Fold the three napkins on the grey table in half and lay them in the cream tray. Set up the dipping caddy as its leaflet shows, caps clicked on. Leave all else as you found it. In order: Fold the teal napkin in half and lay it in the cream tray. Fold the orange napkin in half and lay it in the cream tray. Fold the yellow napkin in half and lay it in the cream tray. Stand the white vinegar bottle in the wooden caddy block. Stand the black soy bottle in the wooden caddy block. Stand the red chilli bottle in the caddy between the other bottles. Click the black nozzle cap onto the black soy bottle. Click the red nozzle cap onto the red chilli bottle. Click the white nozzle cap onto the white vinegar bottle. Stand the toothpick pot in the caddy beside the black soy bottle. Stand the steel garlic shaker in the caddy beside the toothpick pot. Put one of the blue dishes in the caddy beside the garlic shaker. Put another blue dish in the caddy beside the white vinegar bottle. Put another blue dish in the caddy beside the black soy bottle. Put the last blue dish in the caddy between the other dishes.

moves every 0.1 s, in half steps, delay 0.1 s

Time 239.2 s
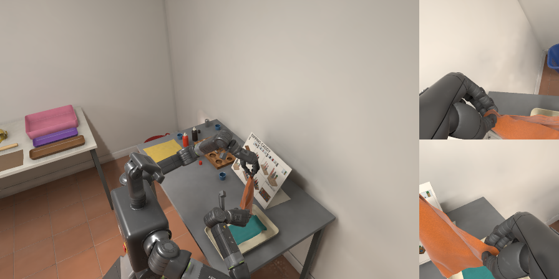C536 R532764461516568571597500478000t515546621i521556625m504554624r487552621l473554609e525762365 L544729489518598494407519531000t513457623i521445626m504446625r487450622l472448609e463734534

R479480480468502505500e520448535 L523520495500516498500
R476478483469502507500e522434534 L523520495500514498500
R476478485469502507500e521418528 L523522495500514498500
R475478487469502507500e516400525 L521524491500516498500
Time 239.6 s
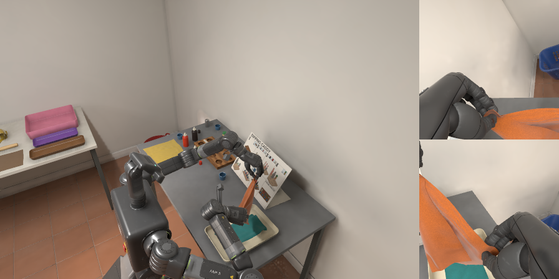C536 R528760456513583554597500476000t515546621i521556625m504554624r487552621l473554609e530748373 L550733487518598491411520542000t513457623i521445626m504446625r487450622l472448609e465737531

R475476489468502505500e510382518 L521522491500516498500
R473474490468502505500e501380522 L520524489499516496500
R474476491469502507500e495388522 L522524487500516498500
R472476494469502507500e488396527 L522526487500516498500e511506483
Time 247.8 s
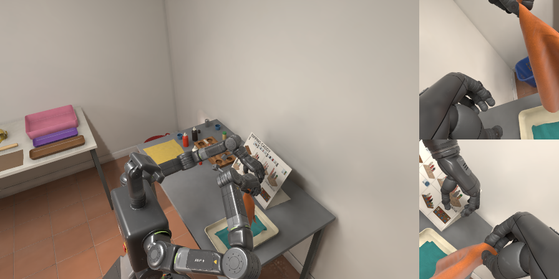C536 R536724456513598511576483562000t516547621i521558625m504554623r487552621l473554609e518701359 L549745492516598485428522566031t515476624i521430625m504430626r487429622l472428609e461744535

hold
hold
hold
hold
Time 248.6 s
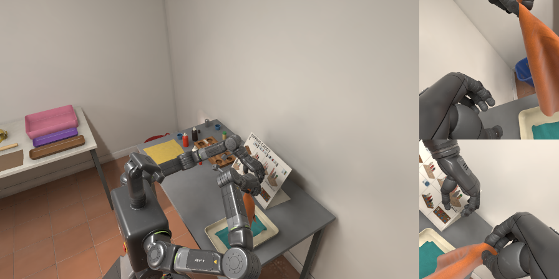C536 R536724456513598511576483562000t516547621i521558625m504554623r487552621l473554609e518701359 L549745492516598485428522566031t515476624i521430625m504430626r487429622l472428609e461744535

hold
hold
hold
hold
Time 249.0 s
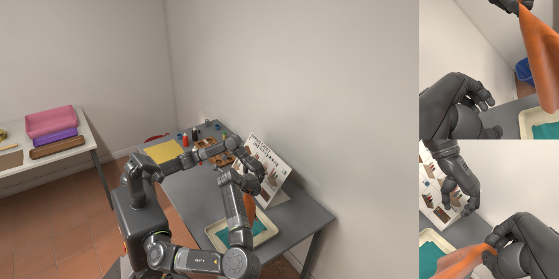C536 R536724456513598511576483562000t516547621i521558625m504554623r487552621l473554609e518701359 L549745492516598485428522566031t515476624i521430625m504430626r487429622l472428609e461744535

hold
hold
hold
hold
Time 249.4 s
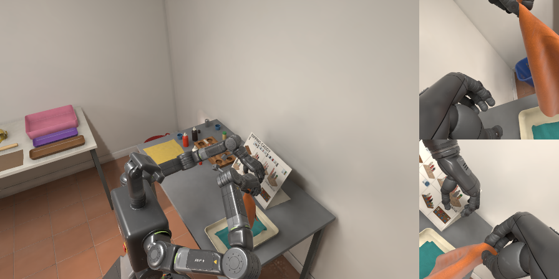C536 R536724456513598511576483562000t516547621i521558625m504554623r487552621l473554609e518701359 L549745492516598485428522566031t515476624i521430625m504430626r487429622l472428609e461744535

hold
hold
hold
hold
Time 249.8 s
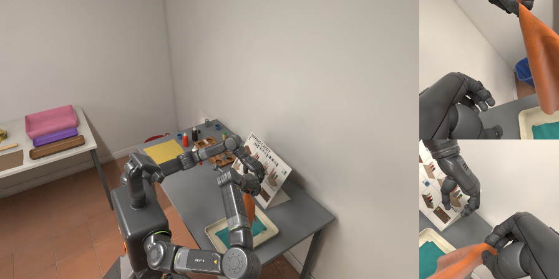C536 R536724456513598511576483562000t516547621i521558625m504554623r487552621l473554609e518701359 L549745492516598485428522566031t515476624i521430625m504430626r487429622l472428609e461744535

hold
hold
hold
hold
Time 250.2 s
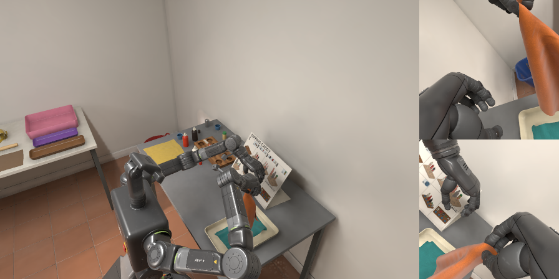C536 R536724456513598511576483562000t516547621i521558625m504554623r487552621l473554609e518701359 L549745492516598485428522566031t515476624i521430625m504430626r487429622l472428609e461744535

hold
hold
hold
L492498502502500498500
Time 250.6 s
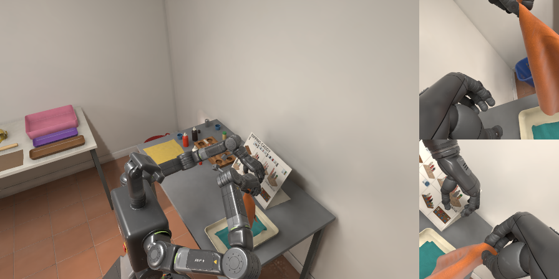C536 R536724456513598511576483562000t516547621i521558625m504554623r487552621l473554609e518701359 L549745492516598485428522566031t515476624i521430625m504430626r487429622l472428609e461744535

L488500503t500501500i500499500m500499500r500499500l500499500
L479502505505500495500
L471504506507502492500t500502500i500498500m500498500r500498500l500498500
L459506507510502490500i500499500
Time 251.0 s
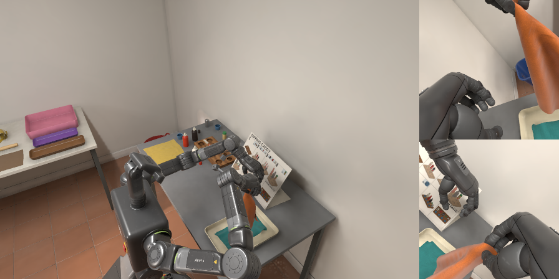C536 R536724456513598511576483562000t516547621i521558625m504554623r487552621l473554609e518701359 L547745493518597486429522566032t515477624i521429625m504429626r487429622l472427609e460745537

L448508507512502489500t500503500i500498500m500498500r500498500l500498500
L440510507515500486500l500498500
L434514506517500484500t501502500i500498500m500498500r500498500l500498500
L429516505518502482500t501502500i500498500m500498500r500498500l500498500e444522543
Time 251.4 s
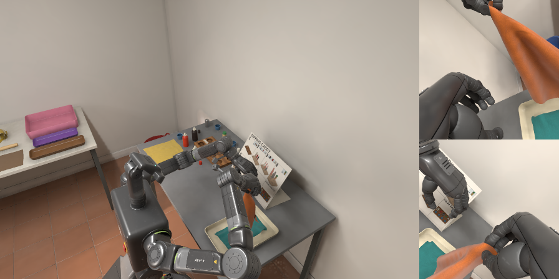C536 R536724456513598511576483562000t516547621i521558625m504554623r487552621l473554609e518701359 L537747495527596495431523569037t514480624i521427625m504427626r487427622l472424609e451751545

L427518502520504481500t500502500i500498500m500498500r500498500l500498500
L428520499522502479500t500503500i500497500m500497500r500497500l500497500
L431522495524502478500i500498500
R498498502 L435522492524502478500t500504500i500497500m500497500r500497500l500497500
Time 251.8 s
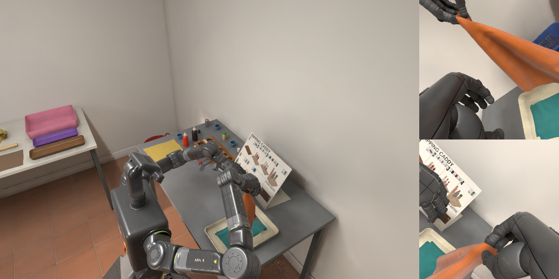C536 R536724456513598511576483562000t516547621i521558625m504554623r487552621l473554609e518701359 L525751496540591508435522573043t515482624i521424625m504424626r487424622l472421609e440755553

R501496504500502500500 L442522486524502478500t500502500
R503496505500504500500 L447524483524502478500t500504500i500496500m500497500r500496500l500497500
R504496509500506500500 L453524480524502478500t500502500i500498500r500498500
R505496515500508500500 L458524476524502478500t500504500i500496500m500496500r500496500l500496500
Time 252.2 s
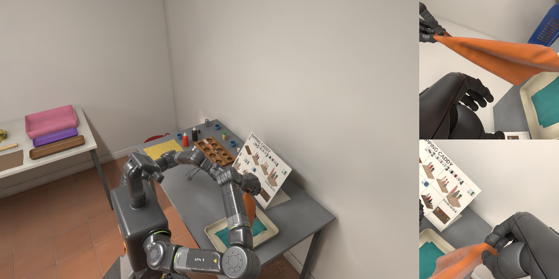C536 R537723457513598511577483561000t516547621i521558625m504554623r487552621l473554609e518700360 L514755494554582521439520577050t515486624i521420625m504421626r487420622l472418609e432759556

R508494519500512498500 L461524474524502478500t500502500i500498500m500498500r500498500l500498500
R511492522500514498500 L467524470524502478500t500504500i500496500m500496500r500496500l501497500
R513492524500514498500 L472526465524504478500t500502500i500498500m500498500r500498500
R513492524500514500500 L479526462524504478500t500504500i500496500m500496500r500496500l500497500
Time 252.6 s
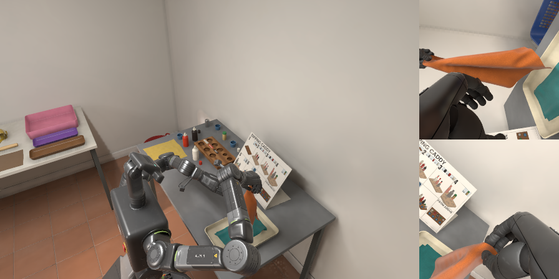C536 R539723460515598510581483556000t516547621i521558625m504554623r487552621l473554609e519698364 L509759490564570532442517580055t515488624i521418625m504418626r487417622l472415609e430762556

R513492524500514500500 L485526458524502478500t500502500i500498500m500498500r500498500l500498500
R513490524502514500500 L490526453523502476500t500504500i500497500m500496500r500496500l500497500
R513492524500514500500 L495526450523502476500m500498500r500498500
R513492524500514500500 L501528447523502476500t500504500i500496500m500496500r500496500l500497499
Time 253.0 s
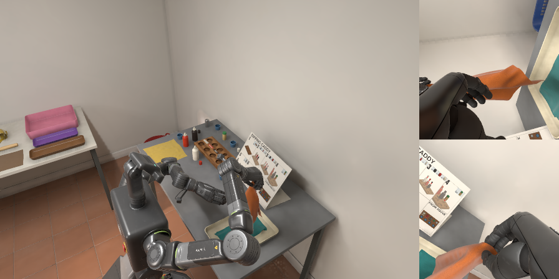C536 R542721464515598508586483548000t516547621i521558625m504554623r487552621l473554609e519696371 L506764483574554540446512583062t515492624i521414625m504414626r487414622l472411609e433769552

R511492524500514498500 L504526444524502478500i500498500m500498500r500498500
R513492524500514498500 L509526441524502478500t500504500i500496500m500496500r500497500l500497499
R513492524502516498500 L515526439522502479500e536534449
R513492524502516500500 L520526440520502479500t500503500i500497500m500497500r500497500l500495498e532528452
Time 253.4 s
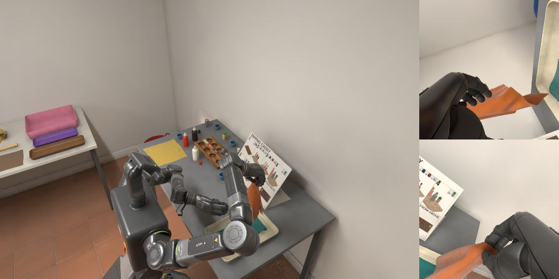C536 R546720470516598506591483539000t516547621i521558625m504554623r487552621l473554609e519693380 L508769471582533547449506586072t515496624i521410626m504410626r487410622l473409609e441779540

R511492524500514500500 L521524444518502480500t500503500i500498500m500498500r500497500l500497499e529524455
R511492522500512500500 L517520449517502482500i500498500m500498500
R511494522500512500500 L517516455515502486500i500498500m500498500r500498500l499497499
R510494516500510500500 L515512464512502489500
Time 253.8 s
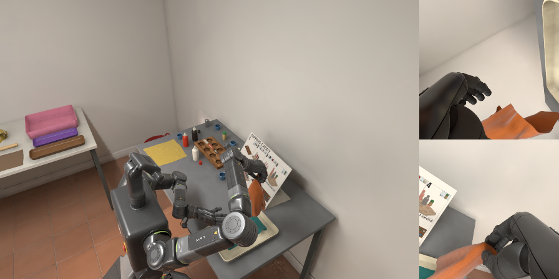C536 R549719474516598505594483530000t516547621i521558625m504554623r487552621l473554609e519692387 L512773461586517549450503587078t515500624i521407626m504407626r487407622l473406607e446783531

R505494515500508498500 L512510471508502492500
R502494510500506498500 L508508480505500495500
R499494506 L505504487503500495500
R498496502500502500500
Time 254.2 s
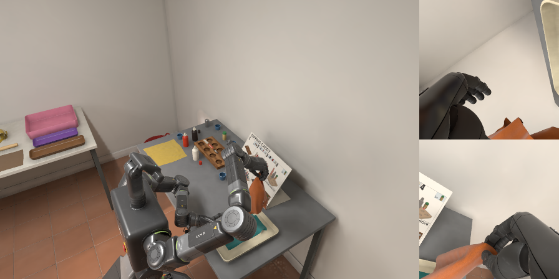C536 R550719476517598504595482525000t516547621i521558625m504554623r487552621l473554609e518691390 L514775455587510549451500587079t515500624i521406626m504406626r487406622l472404607e448785527

hold
hold
hold
hold
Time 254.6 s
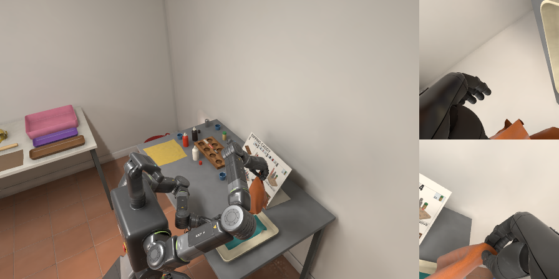C536 R550719477517598504595483524000t516547621i521558625m504554623r487552621l473554609e518691391 L515776455587509549451500587079t515500624i521406626m504406626r487406622l472404607e448785527

hold
hold
hold
hold
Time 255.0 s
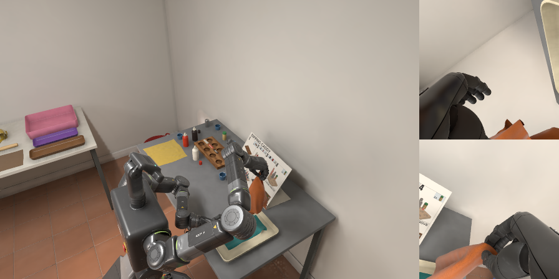C536 R550719477517598504595483524000t516547621i521558625m504554623r487552621l473554609e518691391 L515776455587509549451500587079t515500624i521406626m504406626r487406622l472404607e448785527

hold
hold
hold
hold
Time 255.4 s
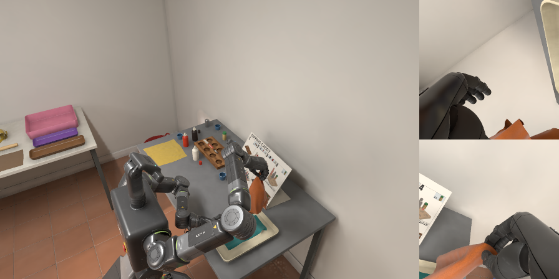C536 R550719477517598504595483524000t516547621i521558625m504554623r487552621l473554609e518691391 L515776455587509549451500587079t515500624i521406626m504406626r487406622l472404607e448785527

hold
hold
hold
hold
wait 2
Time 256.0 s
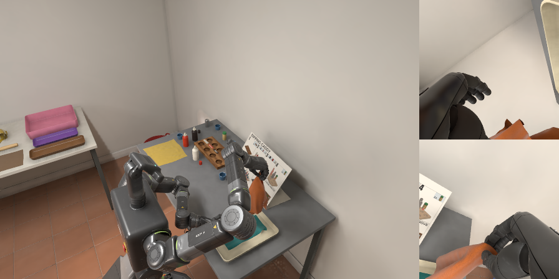C536 R550719477517598504595483524000t516547621i521558625m504554623r487552621l473554609e518691391 L515776455587509549451500587079t515500624i521406626m504406626r487406622l472404607e448785527

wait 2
L494496501500502500500
R498498498500498500500 L493496506500504500500
R498496498500494500500 L488496511500508500500
R496496501500492500500 L483498518500512500500
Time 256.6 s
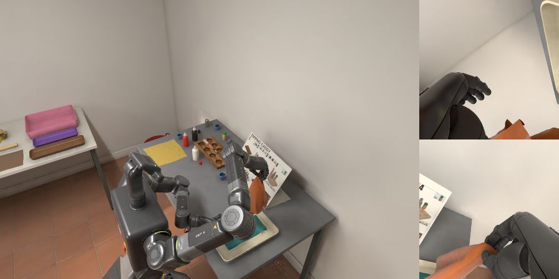C536 R551719476517598504595483525000t516547621i521558625m504554623r487552621l473554609e518691390 L514775455588509547452500588079t515500624i521406626m504406626r487406622l472404607e447784529

R496496501502488500500 L478496523500518502500
R496498501502486500500 L476496530500522502500t501499500l500501500
R498498498502482500500 L473494537500528502500t501500500e444452582
R496498499500480500500e504506479 L470494541500530502500r500501500e430440589
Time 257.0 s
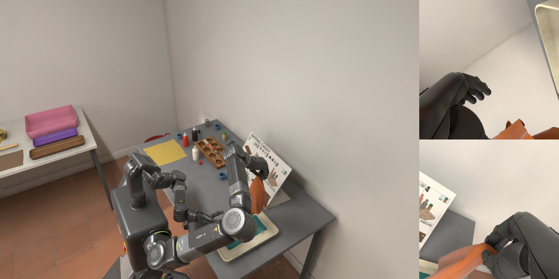C536 R551718477517598506593482531000t516547621i521558625m504554623r487552621l473554609e519692388 L511775459592510538462500592079t515500624i521406626m504406626r487406622l472405607e442781538

R498498498500476500500 L469492546502534502500i500501500m500501500e415432590
R498496498502474500500 L470492548500536502500t500499500i500499500m500499500e405430582
R498498498502470500500 L472494549500538502500t500495500i500502500m500501499
R498498498502468500500 L476494548500538502500t500499500m500501500l500501501
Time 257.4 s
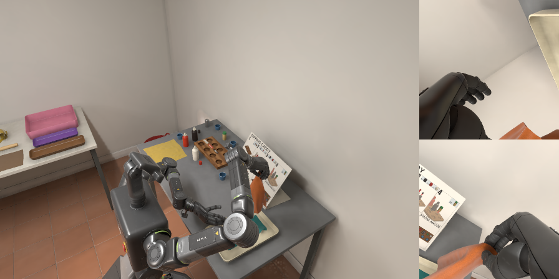C536 R550718477515598509586482547000t516547621i521558625m504554623r487552621l473554609e521695382 L506774468598510514486499599078t515499624i521406626m504406626r487406622l472405607e422766558

R499498496502464500500 L480492547500540502500t500495500i500503500m500502500
R497498497502462500500 L484492547500540502500t500501500i500501500r500501500l501502501
R495498495502462500500 L488492546500538502500l501501500
R495498495502462500500 L492494547500538502500m500501500
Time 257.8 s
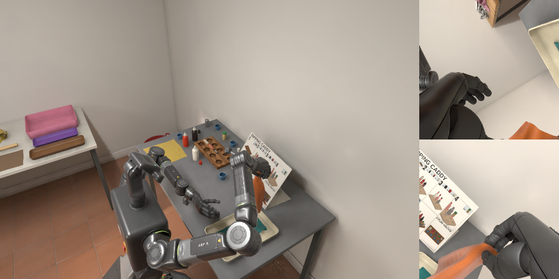C536 R550719477513598514572481566000t516547621i521558625m504554623r487552621l473554609e523700378 L502773476599512488512498599073t515496624i521409626m504408625r487407622l472406608e407754565

R492498493502462502500e507522478 L493494544501538504500
R490498492502460502500e506520480 L495492544501538504500t500499500r500501500
R486498493502460500500 L499492543500538502500t499500500l499497499
R486500491502460500500 L503494542500538502500r500501500l499497499
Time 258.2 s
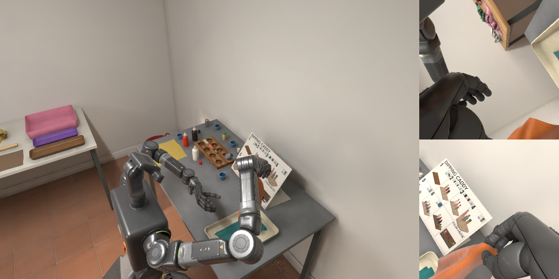C536 R549719476509598517556481581000t516547621i521558625m504554623r487552621l473554609e524703374 L501772483593513467533499594074t515497624i521409626m504409625r487408622l474410609e403748567

R484500491502462500500 L507492541502538502500i500501500m500501500
R483500489502462500500 L509492541502538502500i500499500m500500499r500501500l499499500
R479500488502462500500 L513492538502538502500t501495500i500502500m500501500
R479500488500460502500 L514492538500538502500t501499500i500501500m500501500r500501500
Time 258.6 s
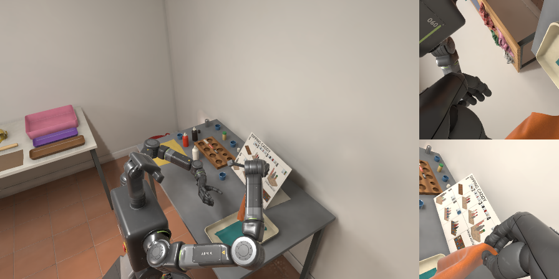C536 R546719475505598520533480592000t516547621i521558625m504554623r487552621l473554609e526708372 L502771491582515445556499583073t514497624i521409626m504409625r487408622l473409608e407746567

R479498488500460502500 L518492535500538502500t501495500i500503500m500502500
R479500490502462500500 L519494533500534502500t500501500i500501500m500501500
R479500490502462500500 L520494526502530502500
R479500490502462500500e506514509 L517494521502526502500
